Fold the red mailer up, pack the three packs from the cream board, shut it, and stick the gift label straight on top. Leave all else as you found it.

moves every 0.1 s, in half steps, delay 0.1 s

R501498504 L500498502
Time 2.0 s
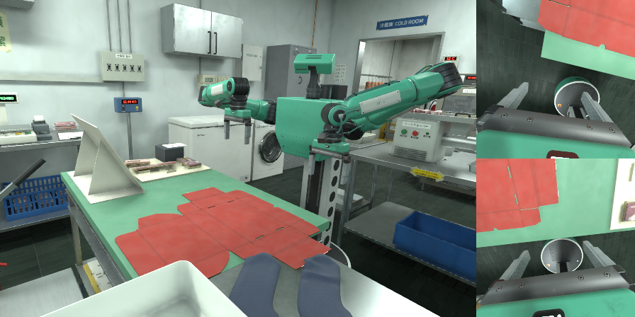C515 R501557536500600501432499573110e465515620 L579574479500600500432500573110e667489491

R500492502 L500492502
R500480502e500484498 L501480504e494482499
R501462504e500466498 L501462504e494464499
R501448504e500454498 L501448504e496452499
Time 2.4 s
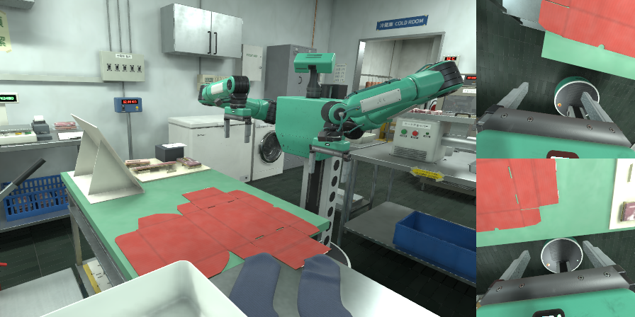C515 R501554535500600501432499573110e465514620 L579572479500600501432500573110e667488491

R501444504e502452498 L501442504e496452501
R500448502e502456498 L500446502e496454501
R501458504e500462498 L500456502e494458499
R499462504e500464498 L500460502e494460497
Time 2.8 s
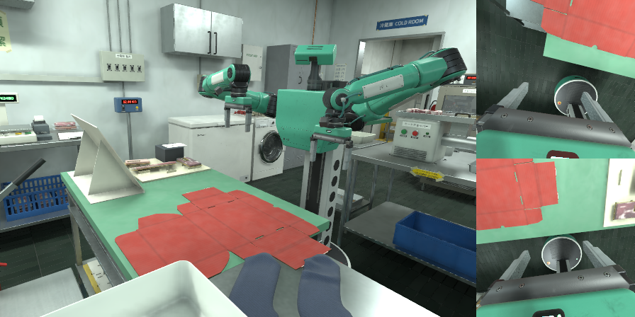C515 R501544536500600501432499573110e465504620 L580561479500600500432500573110e667479491

R499468504e498466498 L501468504e491462495
R500482502e498480498 L501482504e491474495
hold
hold
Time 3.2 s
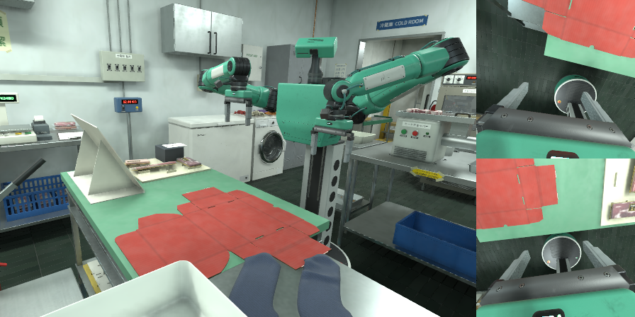C515 R501539536500600501432499573110e465497620 L580556479500600500432500573110e667471491

hold
hold
hold
B504505502
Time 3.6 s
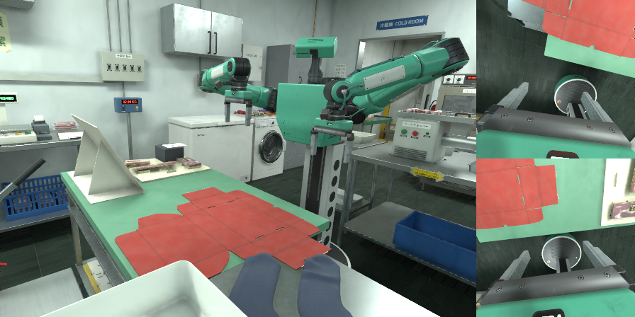C515 R501539536500600501432499573110e465497620 L580556479500600500432500573110e667471491

B512513504
B523523507
R501502492 B531532510
B537540513
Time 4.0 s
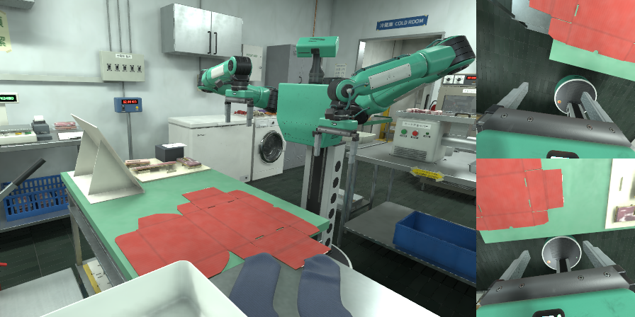C515 R502538526500600500430500572110e465497612 L581556471500600500431500572110e668471485

B542545515
B543546516
B543547516
B540543514
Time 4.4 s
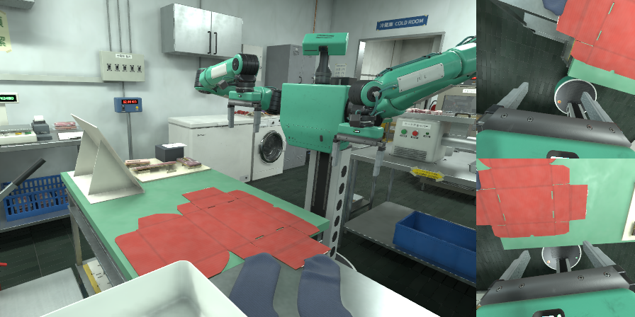C515 R507539495500600501427499569110e466497581 L589556443500600501428500569110e674471463

B536537512
B528530510
B519521507
B510510503
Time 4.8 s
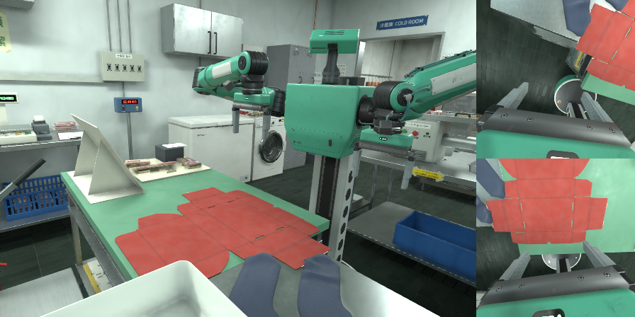C515 R512539472500600501425499566110e467497555 L595557422500600501425500567110e681471444

hold
hold
hold
hold
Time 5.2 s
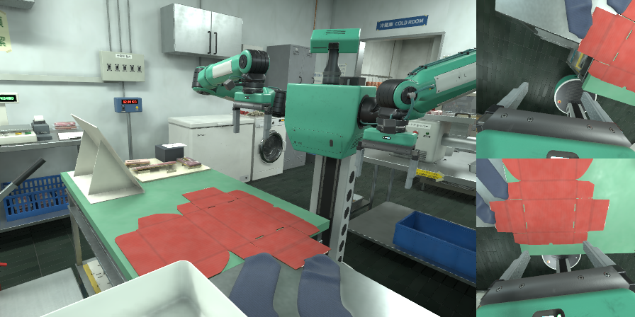C515 R512538471500600501425500566110e468497551 L595555422500600500425500567110e682471441

hold
hold
hold
hold
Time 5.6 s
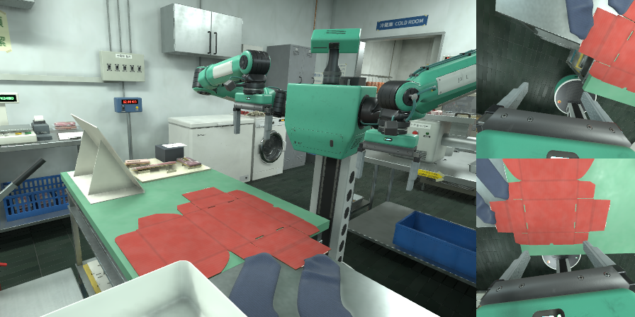C515 R512539470500600501425499566110e468497551 L596556421500600501425500566110e682471441

hold
hold
hold
L502498500
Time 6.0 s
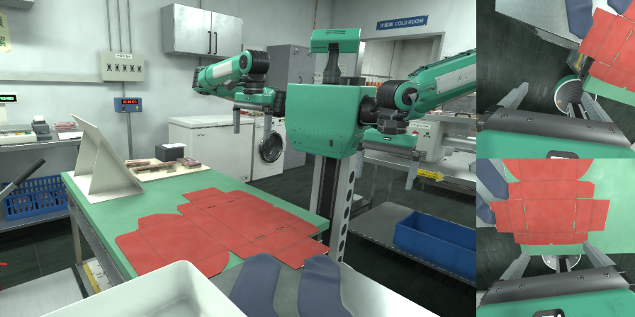C515 R512539470500600501425499566110e468497551 L595556421500600500425500566110e681471441

L508496497498496500500
L513492490498494502500
L518490485499490504500
L525490478499488504500e523508507
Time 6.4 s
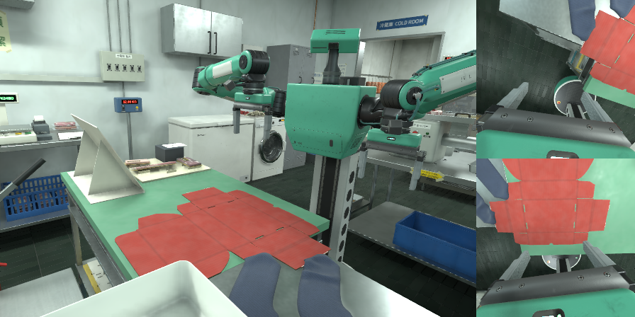C515 R512539470500600501425499566110e468497551 L597555419499600500423500564110e683472441

L533492475499484504500e528508510
L536490471499482504500e532512512
L540492468497480506500e538518513
L546494466497478508500e542524514
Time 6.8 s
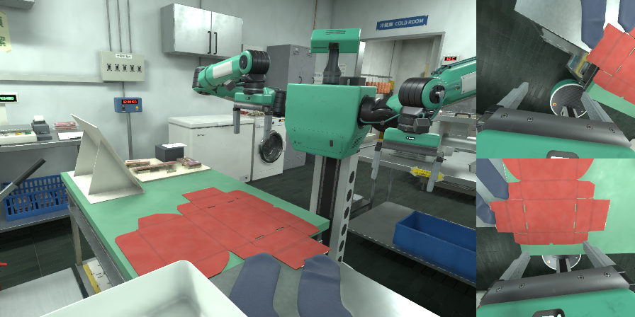C515 R512539470500600501425499566110e468497551 L604554413496600499416497555110e690474444

L550498467499478508500e544528514
L554500466501476508500e546536514
L554506466501474510500e549542516
L552512469504474512500e546550514
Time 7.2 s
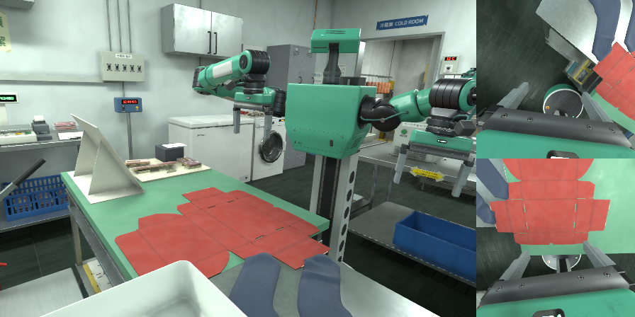C515 R512539470500600501425499566110e468497551 L616555404488599497408490537110e704484448

L549518473504474512500e544558512
L545526476506474513500e540562511
L537534479508476513500e533566508
L528540482510478513500e527574502
